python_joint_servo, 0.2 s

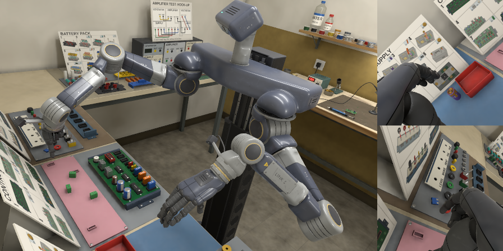R joints 29 101 -122 59 -94 90 -54, 580 -360 84, 1 2 -100, -15 -99 -2, 50, tips 15 0 124, 15 86 125, 6 43 75, -10 40 66, -21 39 59. L joints 73 62 -64 128 56 -84 27, 440 235 191, 19 -4 -98, -96 20 -20, 96, tips 15 12 123, 21 -106 124, 4 -106 125, -13 -107 122, -28 -104 102. Torso joints 560. Base. Camera 832 599 741, -62 -62 -48, -75 64 14
right.servo_j([0.514, 1.759, -2.124, 1.032, -1.635, 1.564, -0.940])
right.gripper.move(0.050)
right.move_thumb(0.015, 0.000, 0.124)
right.move_index(0.015, 0.086, 0.125)
right.move_middle(0.006, 0.043, 0.075)
right.move_ring(-0.010, 0.040, 0.066)
right.move_little(-0.021, 0.039, 0.059)
left.servo_j([1.281, 1.088, -1.121, 2.240, 0.981, -1.461, 0.471])
left.gripper.move(0.096)
left.move_thumb(0.015, 0.012, 0.123)
left.move_index(0.021, -0.106, 0.124)
left.move_middle(0.004, -0.106, 0.125)
left.move_ring(-0.013, -0.107, 0.122)
left.move_little(-0.028, -0.104, 0.102)
torso.move(0.560)
base.move(0.000, 0.000, 0.000)

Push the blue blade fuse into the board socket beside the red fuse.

right.servo_j([0.466, 1.725, -2.119, 0.888, -1.566, 1.689, -0.826])
right.gripper.move(0.034)
right.move_thumb(0.015, 0.013, 0.124)
right.move_index(0.015, 0.074, 0.125)
right.move_ring(-0.010, 0.041, 0.066)
